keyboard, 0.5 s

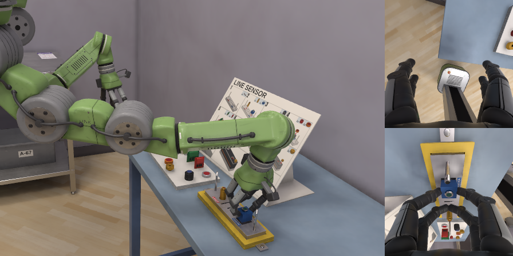R 161 537 814, -13 95 27, -90 0 -44, 24, tips 19 -19 146, 18 21 147, -18 5 142, -18 -7 142. L -261 491 1345, 21 98 -3, 57 -15 -81, 126, tips 18 74 147, 18 -74 147, -18 -74 147, -18 74 147. Base. Camera 598, 2 38 93, 100 -6 0

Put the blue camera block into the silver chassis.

R> d1 f3 w1 x15
